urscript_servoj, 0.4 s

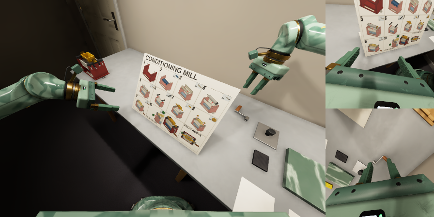R joints 118 52 -111 69 -105 110 -119, 561 -394 168, -11 13 -99, 98 15 -9, 40. L joints 67 71 -60 114 -81 51 -56, 510 210 158, 33 -76 -56, -92 -39 -1, 110. Torso joints 255. Base. Head 0 50. Camera 178 0 485, 64 0 -77, 0 -100 0
servoj([2.0594, 0.9012, -1.9389, 1.2081, -1.8252, 1.9286, -2.0744]) # right
rq_move(162) # right
servoj([1.1607, 1.2431, -1.0501, 1.9816, -1.4068, 0.8819, -0.9750]) # left
rq_move(0) # left
set_torso([0.255])
set_base([0.000, 0.000, 0.0000])
set_head([0.0009, 0.8720])

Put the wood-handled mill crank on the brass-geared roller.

servoj([1.9334, 0.8598, -1.9562, 1.0583, -1.7857, 1.7959, -2.6565]) # right
servoj([1.1603, 1.2427, -1.0500, 1.9803, -1.4055, 0.8823, -0.9768]) # left
set_head([0.0013, 0.8708])
